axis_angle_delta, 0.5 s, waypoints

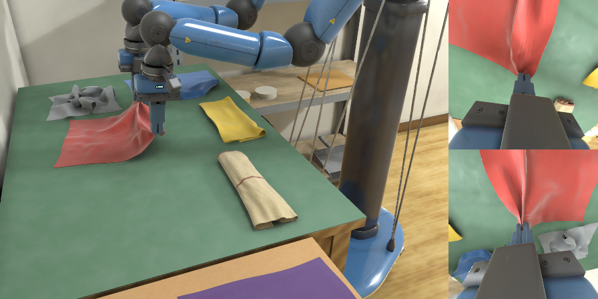R 608 -111 871, 11 0 -99, 99 -3 11, 4. L 607 102 873, 11 0 -99, -99 4 -11, 2. Base. Camera 767 962 1312, -31 -81 -50, -93 36 -2

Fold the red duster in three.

right position: -1.3 -0.6 7.0; rotation: -0.01 -0.99 0.11 9.8; gripper: 0.0
left position: -0.9 0.4 7.0; rotation: -0.01 -1.00 0.10 9.7; gripper: 0.0
base: 0.0 0.1 0.0
